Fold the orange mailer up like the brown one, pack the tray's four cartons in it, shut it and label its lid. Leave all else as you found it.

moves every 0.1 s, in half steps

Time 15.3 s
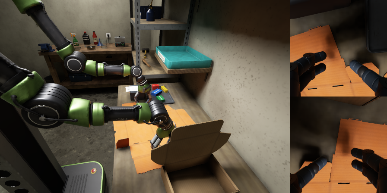C533 R520635353489599492413486453042t500471645i512530647m488530647e430554327 L495635446488599493599511489041t500528645i512470647m488470647e401558433

R490460529513494506500t500495501 L507460467494506499500
R487464535515494506500t500494501 L507462461494508499500t500509501
R485468538517492506500 L508468457494508499500t500510501
R484476542515490506500t500493501 L509476453494510499500t500511501
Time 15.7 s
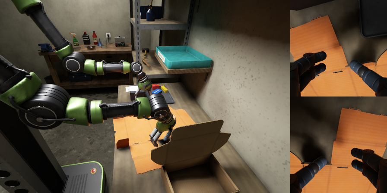C533 R518627358487599500414488450042t500470645i512530647m488530647e428555327 L496627441489599491599509486041t500529645i512470647m488470647e401559431

R486480544512488504500 L511482449494510499500
R485488546508488503500 L511490447494512501500t500510502
R487492547506488501500 L511496447494512501500t500508502
R485500546506486501500t500499500 L511504447494514499500
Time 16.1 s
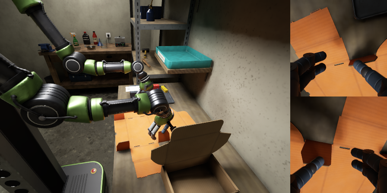C533 R516625366485599504418490443047t500465646i512530647m488530647e428555329 L499624432489599488598508480048t500535646i512470647m488470647e402558430

R485506546506484501500t500500499 L509512449494514497500t500503501
R486518542506484501500t500501500 L509524453494516497500t500501500
R489526539508482499500t500503500 L512526459494516497500t500495499
R491532533508482499500t500503500 L511532465494516497500t500494499
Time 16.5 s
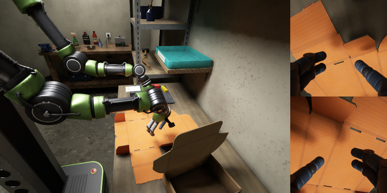C533 R514628374484598506424492435047t500466646i512530647m488530647e429554331 L501628424490598486595506470049t500537646i512470647m488470647e405557428

R494536529508480499500t500503500 L508536471494518497500t500494499
R495542522506478499500 L507542477495520495500
R496546518508476499500 L506544483495520495500
R498540512506480497500 L504540488497518495500
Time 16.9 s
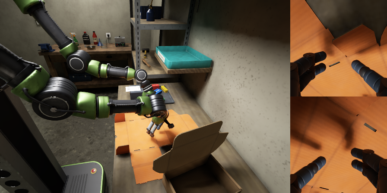C533 R513636379483598508434495425044t500469646i512530647m488530647e434551333 L503636419490598484591503459044t500531645i512470647m488470647e410555428

R499528506506486499500 L501528494497514495500
R498502498502494498500 L498502500498504498500
R497472492498504500500 L495474505500496500500
R497442479494516499500 L490442517506486503500
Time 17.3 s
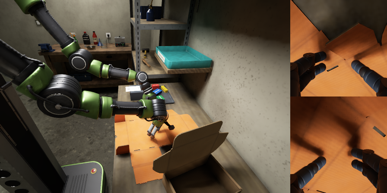C533 R514637379483598509438497422044t500469646i512530647m488530647e436550333 L503638419490598483589501455044t500531645i512470647m488470647e411554429

R498420467490524501500 L482422528507478505500
R496418453488526500500 L472418541509478505500
R490428444490518501500 L461428545509484505500
R463452444494496499500 L441450530508504503500
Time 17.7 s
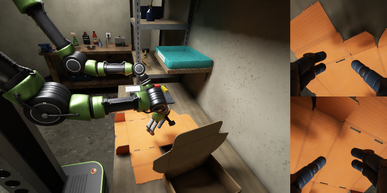C533 R513624372485599506428493431044t500469646i512530647m488530647e428555330 L499624425490599487594505466044t500531645i512470647m488470647e403558429

R440470451497474495500 L424468508504524499500
R420486463499456492500 L413484486505538495500
R412492468500448488500 L411492473506546489500
R407498471501440482500 L408498467510554485500
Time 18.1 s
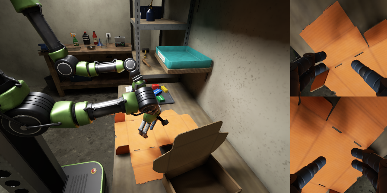C533 R501620364489599501444495417044t500469646i512530647m488530647e414561324 L485620425491599492586504449044t500531645i512470647m488470647e389563427

R405500475499434476500 L406500467513560480500
R400502478498426469500 L402500464516566472500
R396502481499420464500 L398502464519570468500
R389502485500412458500 L392502461521576463500
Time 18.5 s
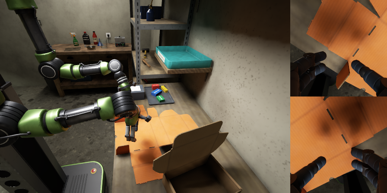C533 R484620360507600500485501401044t500469646i512530647m488530647e394565318 L468620419506600503560499420044t500531645i512470647m488470647e368565425

R391502487500412456500 L396502461522578461500
R422500493500436468500 L427500472514556472500
L465500487508528485500
R494500501501490496500 L494500497
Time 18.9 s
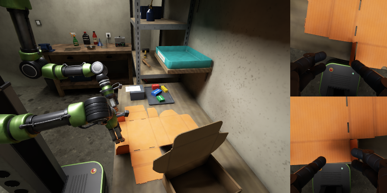C533 R469620358527596507526500403044t500469646i512530647m488530647e377565313 L454620414527596508527500404044t500531645i512470647m488470647e349564424

hold
hold
hold
hold
